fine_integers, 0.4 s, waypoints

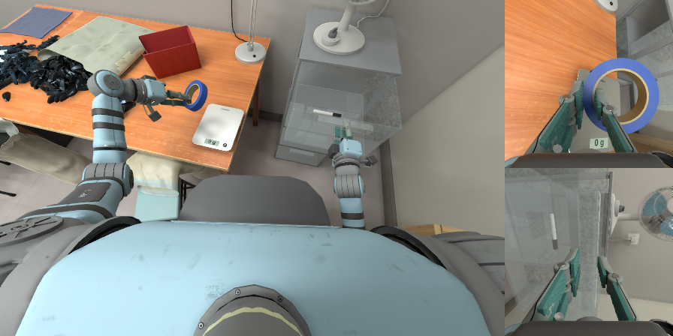R 444 -295 186, 96 -21 -18, 17 -4 98, 26. L 552 270 189, 54 -50 -68, -10 -84 53, 15. Camera 80 3 655, 40 1 -92, 4 -100 0
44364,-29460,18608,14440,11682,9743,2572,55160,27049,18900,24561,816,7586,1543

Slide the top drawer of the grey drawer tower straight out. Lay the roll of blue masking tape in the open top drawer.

40727,-28791,18591,14502,11853,9761,0,54117,22925,20261,22490,-374,8051,0
